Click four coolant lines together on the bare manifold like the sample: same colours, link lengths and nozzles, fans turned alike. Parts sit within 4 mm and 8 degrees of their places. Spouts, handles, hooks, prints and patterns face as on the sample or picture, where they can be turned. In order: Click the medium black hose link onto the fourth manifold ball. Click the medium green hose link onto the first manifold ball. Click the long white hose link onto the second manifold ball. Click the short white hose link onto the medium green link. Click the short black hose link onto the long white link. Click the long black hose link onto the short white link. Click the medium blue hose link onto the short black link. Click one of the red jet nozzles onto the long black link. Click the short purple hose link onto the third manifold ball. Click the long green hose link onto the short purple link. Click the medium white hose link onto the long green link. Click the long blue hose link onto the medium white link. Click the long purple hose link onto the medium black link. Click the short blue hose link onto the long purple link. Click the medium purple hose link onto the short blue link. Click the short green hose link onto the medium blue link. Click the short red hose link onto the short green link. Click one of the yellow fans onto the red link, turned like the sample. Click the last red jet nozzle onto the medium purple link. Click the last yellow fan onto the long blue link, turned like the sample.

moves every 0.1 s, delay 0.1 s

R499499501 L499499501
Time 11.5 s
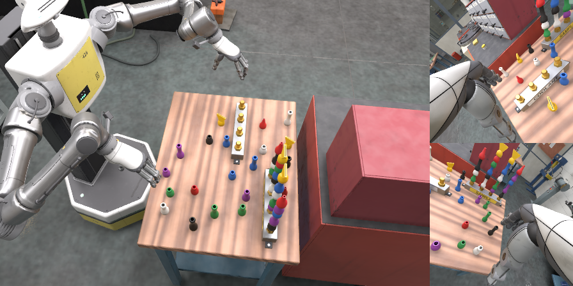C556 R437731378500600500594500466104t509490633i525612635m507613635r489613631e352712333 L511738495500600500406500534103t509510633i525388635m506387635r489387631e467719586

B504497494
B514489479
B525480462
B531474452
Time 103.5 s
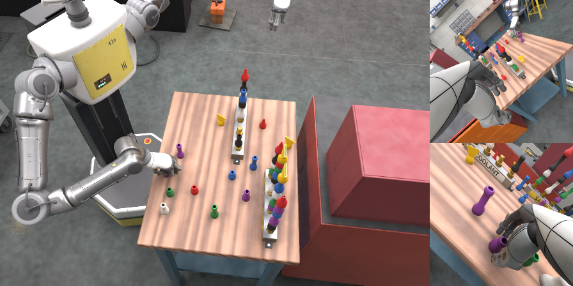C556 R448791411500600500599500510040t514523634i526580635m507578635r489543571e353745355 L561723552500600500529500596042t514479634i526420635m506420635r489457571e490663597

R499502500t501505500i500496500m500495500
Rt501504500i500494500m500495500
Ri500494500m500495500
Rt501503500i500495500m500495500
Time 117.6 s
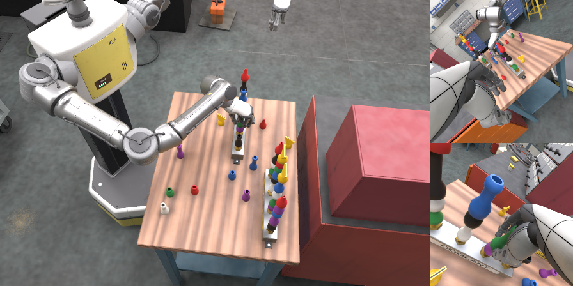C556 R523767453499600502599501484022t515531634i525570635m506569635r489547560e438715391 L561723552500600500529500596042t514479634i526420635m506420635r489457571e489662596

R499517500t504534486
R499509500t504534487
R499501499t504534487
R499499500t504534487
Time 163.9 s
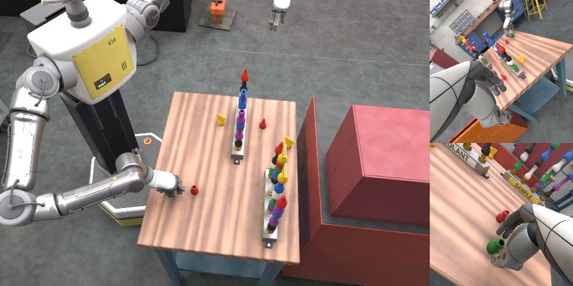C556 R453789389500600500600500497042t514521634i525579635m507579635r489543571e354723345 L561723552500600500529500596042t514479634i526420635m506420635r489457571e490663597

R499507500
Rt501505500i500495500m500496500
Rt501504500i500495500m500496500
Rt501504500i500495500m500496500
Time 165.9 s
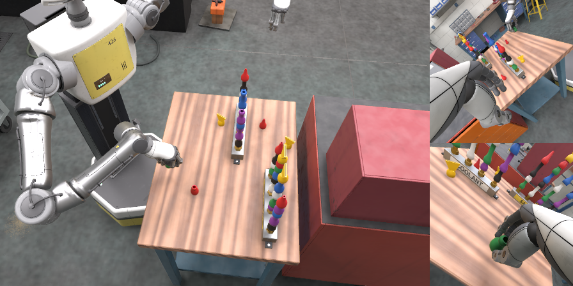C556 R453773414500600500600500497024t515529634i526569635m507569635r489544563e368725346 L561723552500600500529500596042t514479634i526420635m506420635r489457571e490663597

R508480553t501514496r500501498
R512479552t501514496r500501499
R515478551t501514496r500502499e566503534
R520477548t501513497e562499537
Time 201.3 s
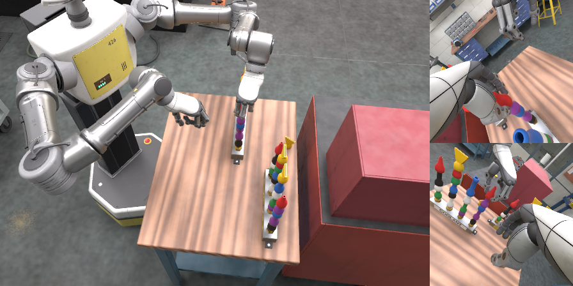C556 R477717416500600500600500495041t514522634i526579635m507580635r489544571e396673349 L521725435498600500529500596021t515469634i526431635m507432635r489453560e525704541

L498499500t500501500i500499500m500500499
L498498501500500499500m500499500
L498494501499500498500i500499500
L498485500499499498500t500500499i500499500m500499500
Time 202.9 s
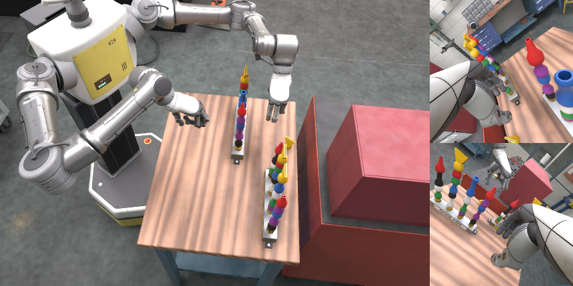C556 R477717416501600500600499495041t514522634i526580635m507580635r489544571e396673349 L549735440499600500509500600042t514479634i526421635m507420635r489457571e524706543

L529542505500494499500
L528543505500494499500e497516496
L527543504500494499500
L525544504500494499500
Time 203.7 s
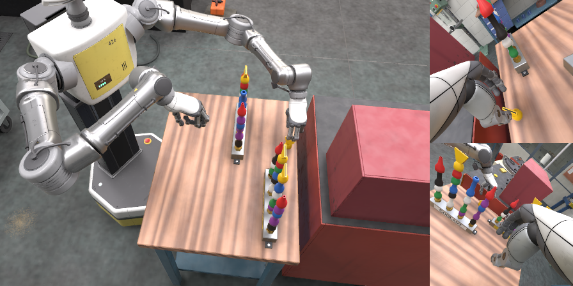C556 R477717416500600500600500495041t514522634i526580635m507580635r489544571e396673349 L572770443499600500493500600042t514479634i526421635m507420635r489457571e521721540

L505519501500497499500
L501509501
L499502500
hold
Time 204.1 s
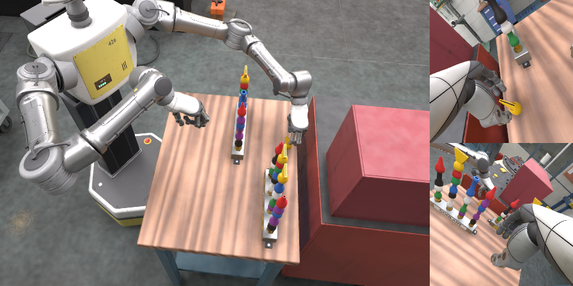C556 R477717416500600500600500495041t514522634i526580635m507580635r489544571e396673350 L575778444500600500490500600042t514479634i526421635m507420635r489457571e520725538

hold
hold
L499513499
L499527499500500499500
L499534499
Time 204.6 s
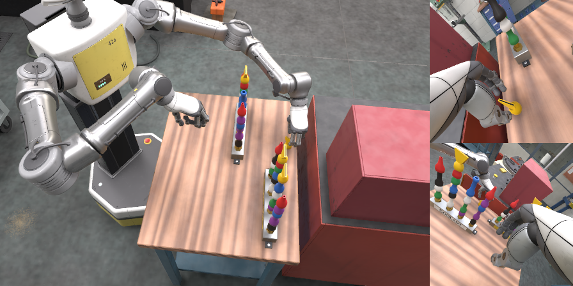C556 R476717416500600500600499495041t514522634i526579635m507580635r489544571e396673349 L575781443500600500490500600042t514479634i526421635m507420635r489457571e520726537

L499529500t500498500i500502500m500502500
L498519500t501494500i500505500m500505500
L498508501m500505500
L498501500t501495500i500505500m500505500
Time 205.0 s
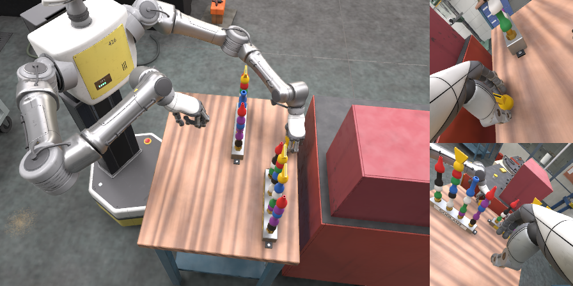C556 R477717416500600500600500495041t514522634i526580635m507580635r489544571e396673349 L575792443500600500490500600036t514475634i526424635m507423635r489457571e518732535

Lt501496500i500505500m500505500
Lt501496500i500505500m500505500
Lt501496500i500505500m500505500
Lt500501500i499500500m500505500
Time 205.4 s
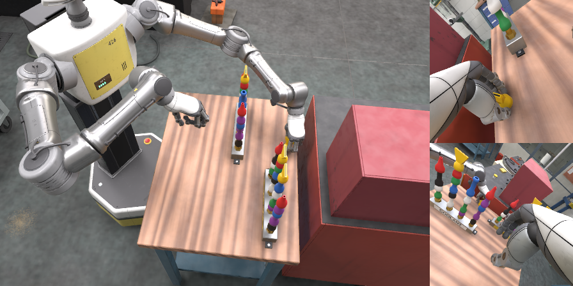C556 R477717416500600500600500495041t514522634i526580635m507580635r489544571e396673349 L575792443501600500490500600026t515471634i526429636m507429636r489457571e517732535

Lt500497499i499502499m500501499
Lt501491498i499504499m500503499r500499499
Lt501487497i500505499m500503498r500500497
Lt501489498
L499496500500501500500t501489497i499506498m500505498r500500497
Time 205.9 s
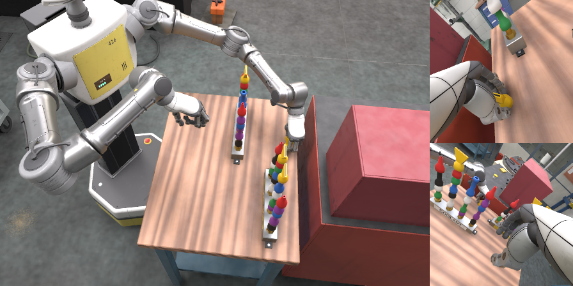C556 R477717416500600500600500495041t514522634i526580635m507580635r489544571e396673349 L575792443501600500490500600024t515470634i525429636m507430635r489456570e517732535

L499488500500503500500t501490497r500500497
L498477500500506500500t501490498r500500497
L494464501500509500500t501490498r500500497
L489456502500512500500t501489498r500499497
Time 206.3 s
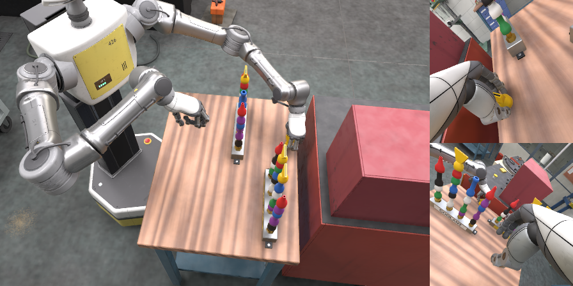C556 R477717416500600500600500495041t514522634i526580635m507580635r489544571e396673349 L575788443500600500494500600024t515470634i525430635m507431635r489457566e518730535

L483451503500513500500t501487497i499507499m500505498r500499497e508476506
L479450503500514500500t501485496m500506498r500499497e508475506
L476451504500515501500t501485496i499508498r500499498
L474452504500515501500t501485496
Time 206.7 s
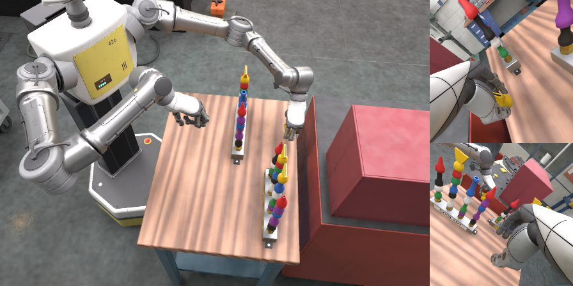C556 R477717416500600500600500495041t514522634i526580635m507580635r489544571e396673349 L569770444501600500512500599023t515470634i525430636m507431635r489456562e521721539

L472452505500514501500t501486496r500498499
L471452505500514501500t501486496
L470454505500514501500t501486496
L470454505501515501500t501486496
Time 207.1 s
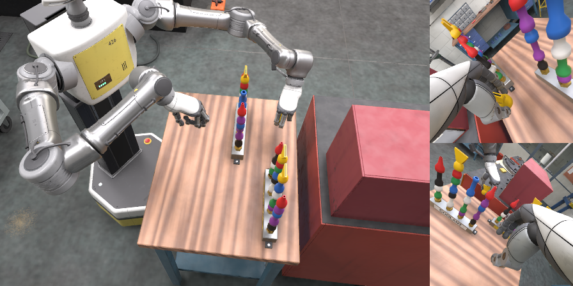C556 R477717416500600500600500495041t514522634i526579635m507580635r489544571e396673349 L558750446501600499533500595023t515470634i526430635m507431635r489454561e523713543

L469455505501515501500t501486496
L468455505500515501500t501486497
L466456505500514501500t501486497e503479498
L465457506500514501500t501486497
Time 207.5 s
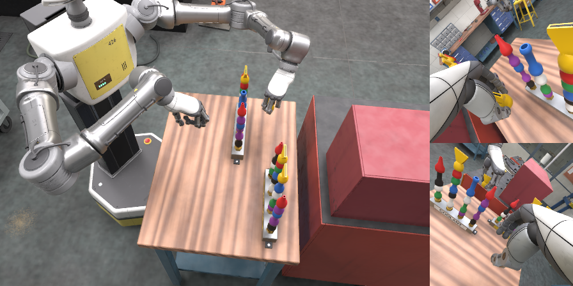C556 R477717416500600500600500495041t514522634i526580635m507580635r489544571e396673349 L546732448501600499552500586023t515470634i526430635m507431635r489453560e524705544

L464458506501514501500t501485496
L464461506501514501500t501485496
L464468506500513500500t501485496
L466480505500512501500t501485496
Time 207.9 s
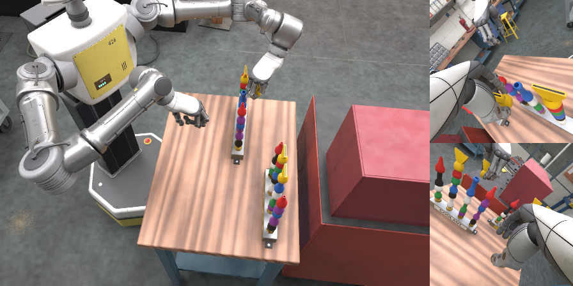C556 R477717416500600500600500495041t514522634i526580635m507580635r489544571e396673349 L532716451501600499568500574023t515470634i526430635m507431635r489453560e525697544

L477495504500509501500t501485496
L488508502501506501500t501485496
L496510501t501485496
L498504500500501501500t501485496
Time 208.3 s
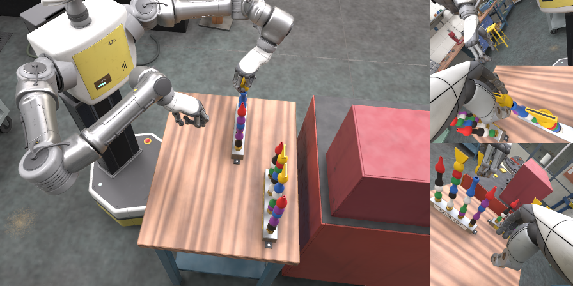C556 R476717416500600500600500495041t514522634i526580635m507580635r489544571e396673349 L523713453501600499577500564023t515470634i526430635m507431635r489453560e525696544

Lt501485496
Lt501485496
L498499500500500499500t501482494i499509497m499508497
L498502500499501497500t503471489i498515495m499513494r500500501
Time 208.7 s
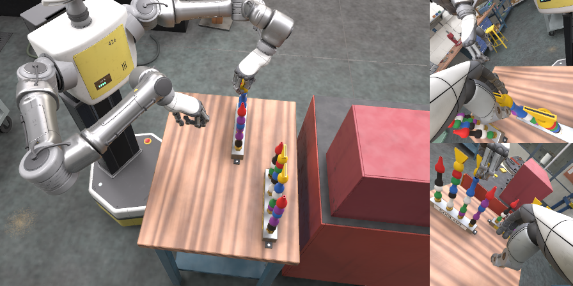C556 R477717416500600500600500495041t514522634i526580635m507580635r489544571e396673349 L523714453500600499577501563023t515470634i526430635m507431635r489453560e525697544

L497505501499502495500t504466486i497518494m499516493
L497509501499502496500t504466486i497519494
L498511500t503466486r500500499
L499514500500500499500t503467486
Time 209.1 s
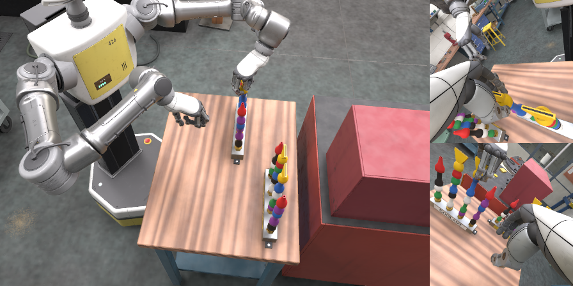C556 R477717416500600500600500495041t514522634i526579635m507580635r489544571e396673349 L523716453505600498579497562021t515468634i526430635m506431635r489453561e525698545

L498517500t503466486
L498519500t503466486
L500518500t504465486i497517494m500515494
L501511499t504465486
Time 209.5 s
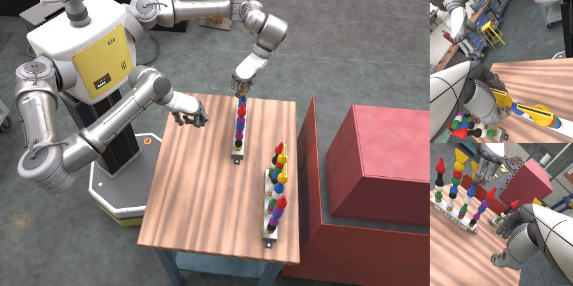C556 R476716416501600500600499495041t514522634i526580635m507580635r489544571e396673349 L522719453506600497579497562021t515470634i526431635m506433633r489453560e524700546

L500500500t504465486
L499499500t504465486
Lt504466486
Lt504466487i498518494
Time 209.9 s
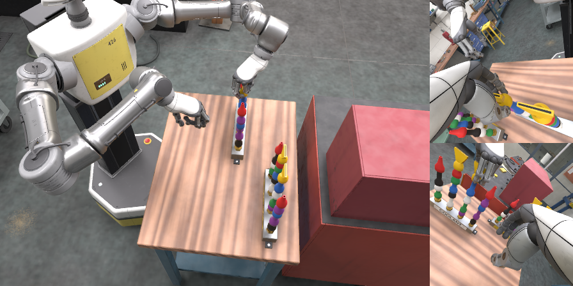C556 R477717416500600500600500495041t514522634i526580635m507580635r489544571e396674349 L523720453506600498579497562021t515469634i526431635m507432634r489453560e524700545

Lt504466487
Lt504466487m499516493
L499500500499500501500t504466487
L499500501497501503500t504466487
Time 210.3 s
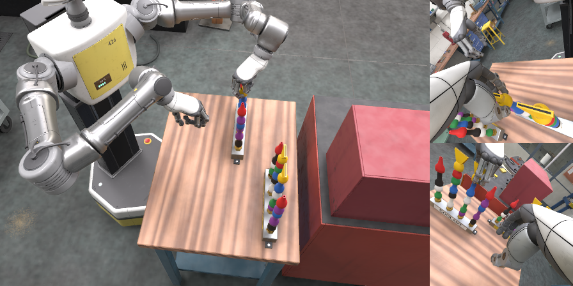C556 R477717416501600500600499495041t514522634i526580635m507580635r489544571e396673349 L523720453506600498579497562021t515469634i527431635m506432635r489453560e524700545

L500500502495503506500t504466487
L500499502493504508500t504466487
L500499501492504508500t504467487
L500499501493503507500t504467487i496519493m500517492
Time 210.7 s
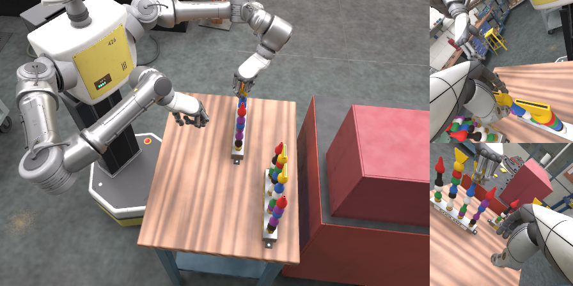C556 R477717416500600500600500495041t514522634i526580635m507580635r489544571e396673349 L523720453499600492580506559021t516468634i527431636m506432635r489453560e524702547

L499499501495503505500t504468487
L498499500497502503500t504468487
Lt504468487
Lt504468487
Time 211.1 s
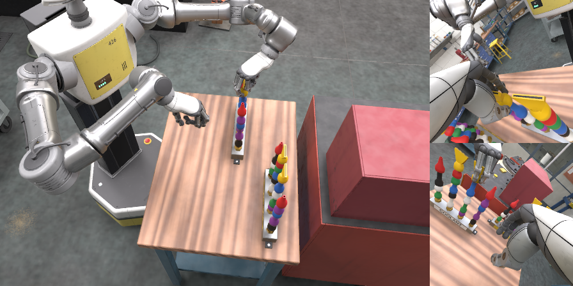C556 R477717416500600500600500495041t514522634i526580635m507580635r489544571e396673349 L523720453491598485581516556021t516468633i526430636m505431635r489453560e523705548

Lt504468487
L498499500500499500500t504468487e501496498
L497499499500497499500t504468487
L497498500501495497500t504468487
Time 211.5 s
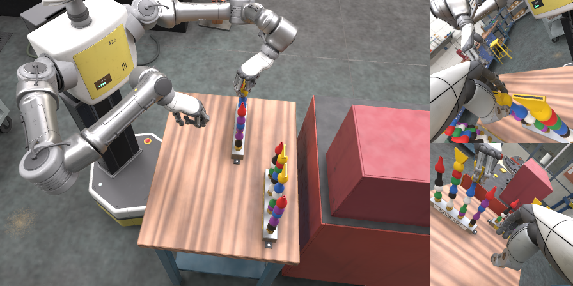C556 R477717416500600500600500495041t514522634i526580635m507580635r489544571e396673349 L523720453492599485581515557021t516468633i527430636m505431635r489453560e523704548

L497498500501494497500t504468487m500518491
L497498500500495498500t504468487
L497498500500497499500t504468487
Lt504468487
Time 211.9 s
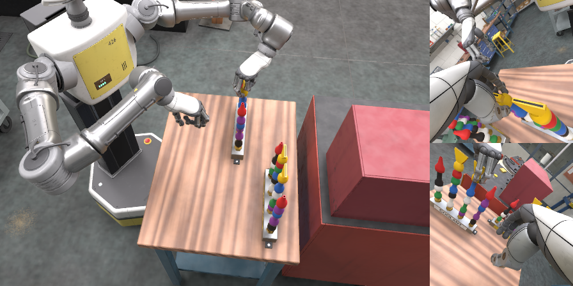C556 R477717416500600500600500495041t514522634i526580635m507580635r489544571e396673349 L523720453497599486577511563021t516468633i527431636m506431635r489453560e523703551

Lt504468487
Lt504468487
L498498500t504468487
L498497500t504468488i496519493
Lt502478493i497513496m500512495
Lt500495499i499503499m500503499
L498498499502499500500t500500499i500499500m500499500
L498496498509499498500t500500499
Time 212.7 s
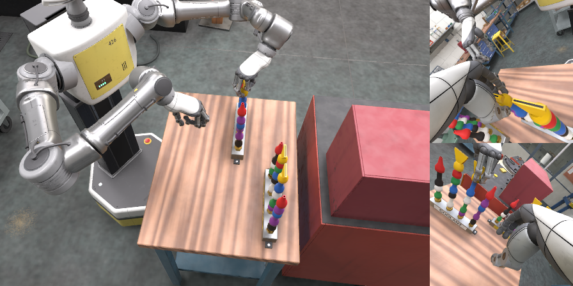C556 R477717416500600500600500495041t514522634i526580635m507580635r489544571e396673349 L523719453497599487577511563023t515470634i527430636m506431636r489453560e523702551

L497491497513500496500t500500499i500499500m500499500
L498482498509500497500i500499500
L498473500t500503500i500497499m500497499
L501464503t499506501i500493500m500493500r500502504
